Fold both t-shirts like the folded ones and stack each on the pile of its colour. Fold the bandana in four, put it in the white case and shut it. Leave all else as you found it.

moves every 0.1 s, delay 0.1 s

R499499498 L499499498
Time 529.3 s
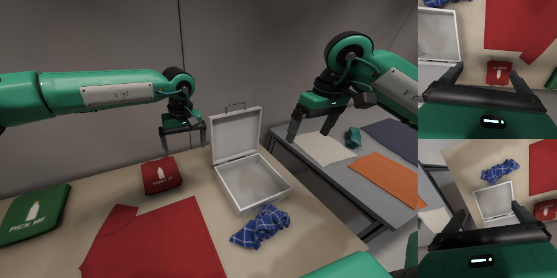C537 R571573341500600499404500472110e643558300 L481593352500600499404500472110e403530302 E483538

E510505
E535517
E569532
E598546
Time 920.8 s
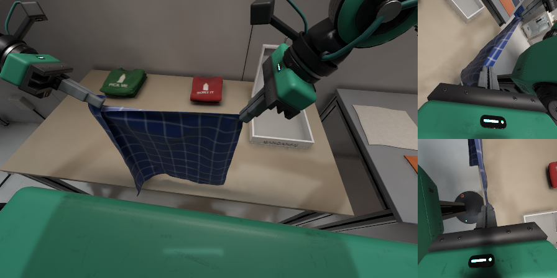C555 R518565306455589506514500599002e626492267 L441565317576564488527453416002e339542253 E508555

hold
hold
hold
hold
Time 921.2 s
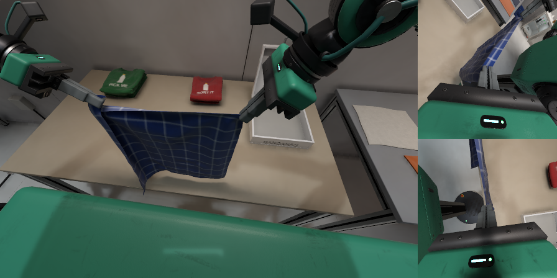C555 R518565306455589506514500599002e626492267 L441565317576564488527453416002e339542253 E508555

hold
hold
hold
hold
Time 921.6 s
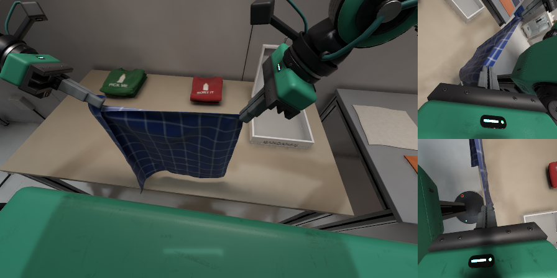C555 R518565306455589506514500599002e626492267 L441565317576564488527453416002e339542253 E508555

hold
hold
hold
hold
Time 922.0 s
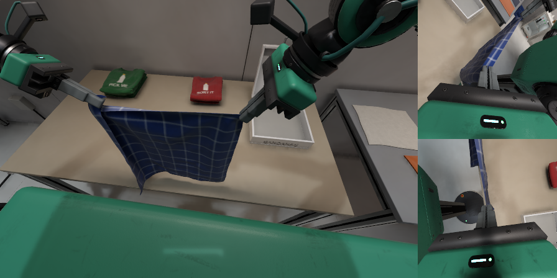C555 R518565306455589506514500599002e626492267 L441565317576564488527453416002e339542253 E508555

hold
hold
hold
hold
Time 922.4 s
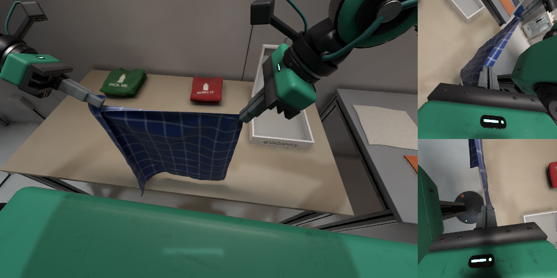C555 R518565306455589506514500599002e626492267 L441565317576564488527453416002e339542253 E508555

hold
hold
hold
hold
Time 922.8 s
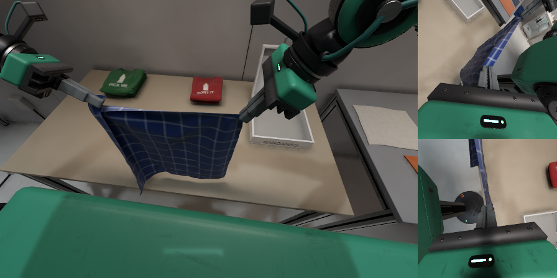C555 R518565306455589506514500599002e626492267 L441565317576564488527453416002e339542253 E508555

hold
hold
hold
hold
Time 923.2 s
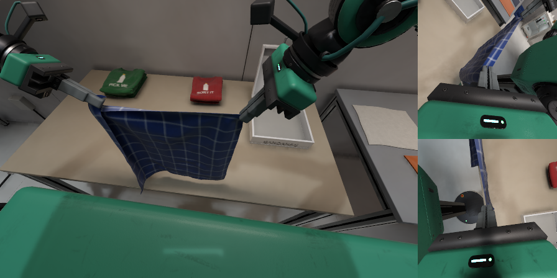C555 R518565306455589506514500599002e626492267 L441565317576564488527453416002e339542253 E508555

hold
hold
L501499499501500500500
L501499499503502500500
L500499498505504500500
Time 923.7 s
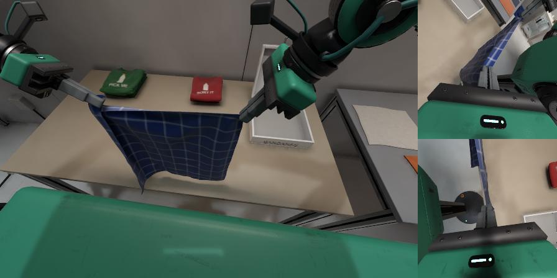C555 R518565306455589506514500599002e626492267 L442565317576564489527453416002e339542253 E508555

L500499498509507499500
L500499498511510499500
L501499499512511499500
L501499499513511499500
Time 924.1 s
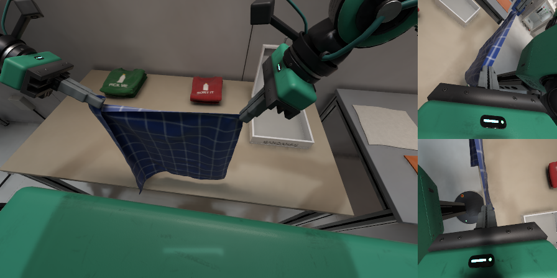C555 R518565306455589506514500599002e626492267 L441565317576564488516465408002e339543254 E508555

L500499499513510498500
L500499499512510498500
R501499499 L501498499512511499500
R502499501 L501499500512511499500
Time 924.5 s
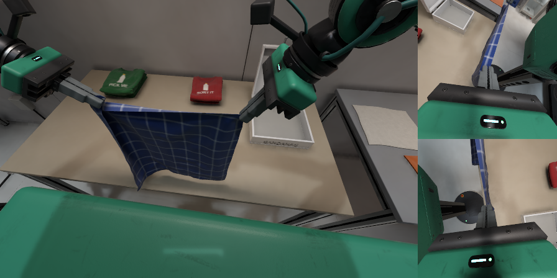C555 R518565306455589506514500599002e626492267 L442565317576564489501482402002e339544254 E508555

R502501505499500499500 L501501504511510499500
R503504510498500499500 L502504510509509499500
R504509520496500499500 L503508521505507499500
R505513529494500499500 L504513529500505500500
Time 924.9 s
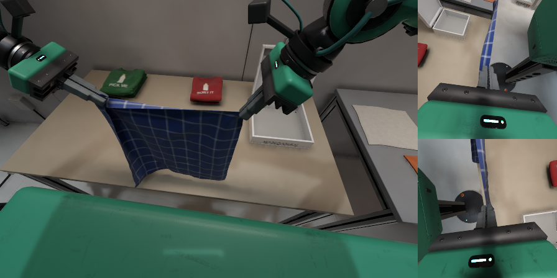C555 R518566309456590504514502599002e625493270 L442566321576564487486497401002e339549259 E508555

R506518533493500498500 L505518532497503501500
R506522531494500497500 L505522530496502501500
R505524526495500498500e489513524 L505525526496501502500
R504526523496500498500 L504526523496500502500
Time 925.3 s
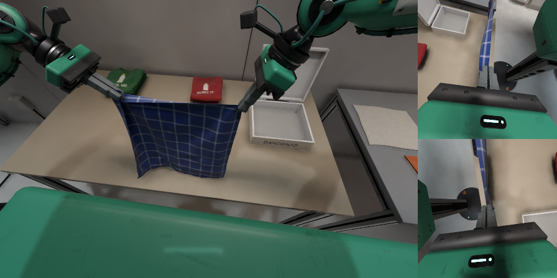C555 R520575322458591495514512598002e623500280 L444575334575564481481492402002e344568276 E508555

R505528523496500498500 L504527522496499502500
R505529523496500498500 L503529523496499503500e513517521
R505529524495500498500 L504530524495499503500
R504529524495500498500 L504529524495499503500
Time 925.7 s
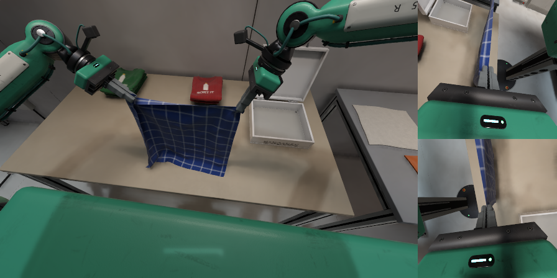C555 R522587333461591488514518597002e619506290 L445587344573565477482485403002e350577286 E508555

R504529523495500498500 L503529523494499503500
R504529522496499498500 L503528523494499503500
R505529522496499498500e486521521 L504529522494498503500
R505529523496500498500e486522520 L504529522495498504500
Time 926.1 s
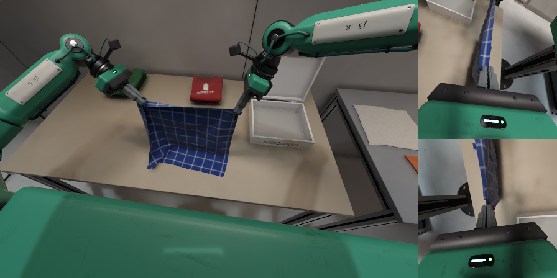C555 R523600343463591481514525596002e614515300 L447600355571565472484476404002e356585294 E508555

R504530523497500499500e486524519 L504529522495498504500
R504530522497499499500e486525518 L504529523494497504500
R504530522497499499500 L503530522494497504500
R505530522497500498500 L503529522494497504500
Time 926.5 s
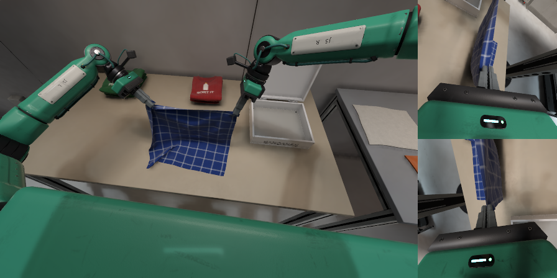C555 R525613353465591476513531594002e608525307 L449613365568566468489466407002e364591301 E508555

R504530522497500498500 L504530522495497505500
R505529523498500498500 L504529523495497505500
R505529523 L503529523496496504500
R505529523500499498500 L503529523497496504500
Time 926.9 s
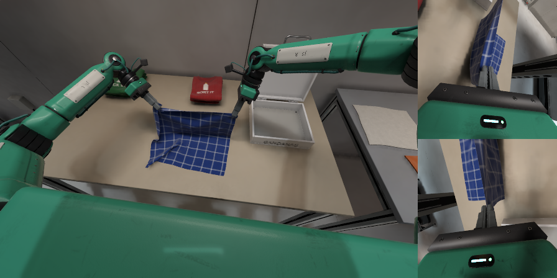C555 R526626363467590472514534593002e602536314 L450626375566567465495458409002e373595308 E508555

R505529524 L504528524497496504500
R504528525501500498500e475526512 L504528525498496504500
R505528526502500498500 L504528525498496504500
R505528525 L503527525499497504500
